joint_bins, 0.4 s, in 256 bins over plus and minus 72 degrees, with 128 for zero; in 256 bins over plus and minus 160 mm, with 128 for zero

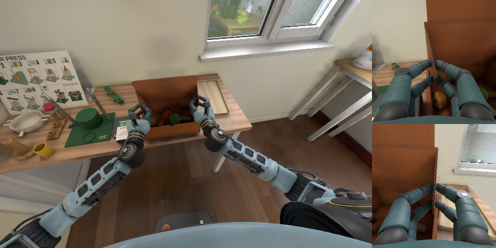R joints 15 36 -45 117 -44 -46 163, 572 -127 161, 99 12 -1, 12 -99 6, 0, tips 19 -7 128, 19 9 131, -19 8 128, -19 -7 130. L joints 13 34 -46 118 -48 -48 164, 558 120 157, 100 -9 0, -9 -99 -6, 0, tips 19 6 128, 19 -11 131, -19 -7 128, -19 8 131. Torso joints 672. Base. Camera 127 -11 566, 62 -9 -78, -15 -99 0

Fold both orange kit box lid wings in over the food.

121 125 134 126 119 137 130 0 128 128 128 128 128 128 128 129 128 128 128 128 122 126 133 126 121 135 129 0 128 128 128 128 128 128 128 127 128 128 128 128 128 128 128 128
